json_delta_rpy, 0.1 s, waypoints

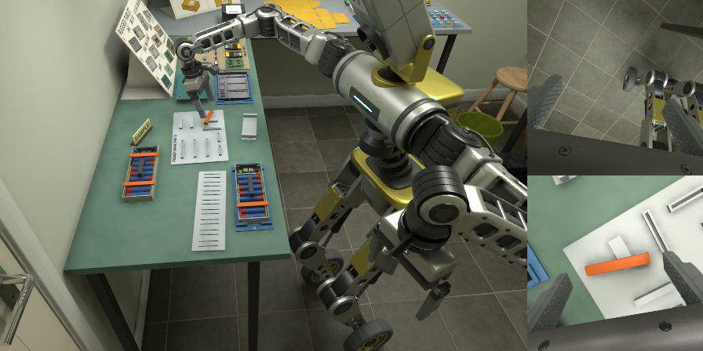R 363 -499 881, -23 15 -96, 54 84 1, 100. L 301 400 1059, 0 0 -100, 6 -100 0, 110. Base. Camera 658 625 1623, -31 -66 -68, -92 40 2

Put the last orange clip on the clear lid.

{"right": {"position": {"x": -0.4, "y": 0.2, "z": 1.0}, "rotation": {"roll": -0.3, "pitch": -0.1, "yaw": 0.6}}, "left": {"position": {"x": 0.4, "y": 0.0, "z": 0.2}, "rotation": {"roll": -0.4, "pitch": -0.3, "yaw": -0.3}}}
